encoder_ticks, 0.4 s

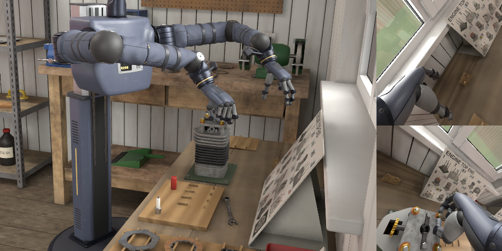R joints 99 21 -103 104 58 -70 83, 551 1 173, 0 1 -100, 99 14 0, 5, tips 16 32 106, 18 60 108, 7 45 63, -10 43 56, -22 42 51. L joints 105 70 -104 109 70 -59 43, 555 331 208, -1 0 -100, -100 4 1, 94, tips 15 8 124, 24 -101 125, 6 -101 125, -10 -41 66, -21 -39 60. Torso joints 638. Base. Camera 1395 -1183 608, -61 74 -29, 76 65 4
3172,2292,874,3230,2706,1251,2997,5,16,32,106,18,60,108,7,45,63,-10,43,56,-22,42,51,3238,2845,863,3292,2850,1373,2542,94,15,8,124,24,-101,125,6,-101,125,-10,-41,66,-21,-39,60,638,0,0,2048

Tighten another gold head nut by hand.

3172,2291,874,3230,2706,1250,2997,10,17,29,106,17,64,108,7,44,70,-10,41,60,-21,40,56,3238,2845,863,3292,2850,1373,2542,94,15,7,124,24,-101,125,6,-101,125,-10,-41,66,-21,-39,59,638,0,0,2048
